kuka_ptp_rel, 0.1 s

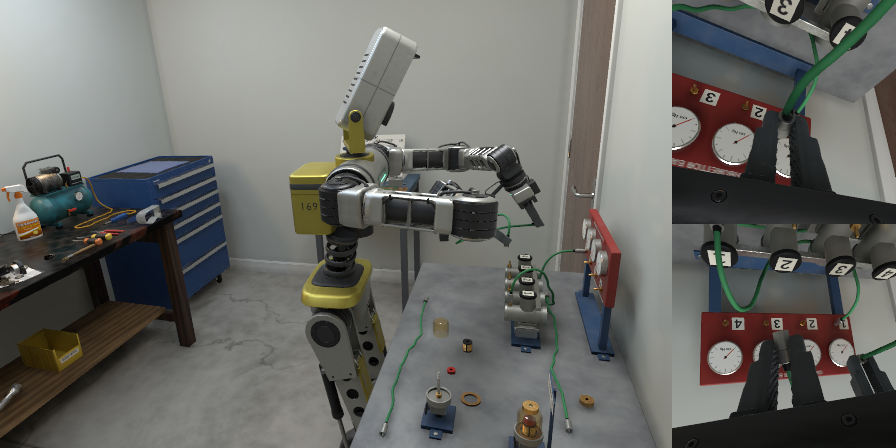R joints 90 21 -99 129 33 -89 91, 422 6 258, 76 18 -63, -31 95 -10, 11. L joints 81 35 -76 107 57 -93 -108, 519 132 266, 49 6 -87, -10 99 1, 11. Torso joints 474. Base. Camera 306 -1204 725, -25 91 -32, 97 24 -7

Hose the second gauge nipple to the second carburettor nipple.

R: PTP_REL {A1 -2.77, A2 -1.30, A3 -2.90, A4 -2.01, A5 -5.62, A6 0.32, A7 3.05}
R: GRIP(0.0)
L: PTP_REL {A1 -1.47, A2 -1.65, A3 -1.06, A4 -4.31, A5 -1.48, A6 4.03, A7 -3.28}
L: GRIP(0.0)
